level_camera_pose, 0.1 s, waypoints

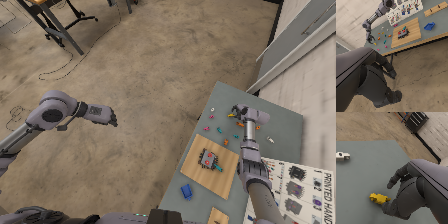R 509 793 324, 0 100 0, 5 0 100, 18, tips 15 23 124, 22 69 125, 5 43 74, -11 40 66, -27 38 59. L -288 544 165, 0 100 0, -100 0 3, 19, tips 15 -23 124, 23 -70 125, 5 -43 74, -11 -40 66, -27 -38 59. Base. Camera 843, 0 92 39, 100 0 0
R627698331500600500505500600018t500500500i500500500m500500500r500500500l500500500 L428636291500600500400500503019t500500500i500500500m500500500r500500500l500500500 B500500500

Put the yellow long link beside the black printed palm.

R627705331500600500505500600015t500503500i500496500m500500498 L428636291500600500400500502020t500501500i500499500r500501499
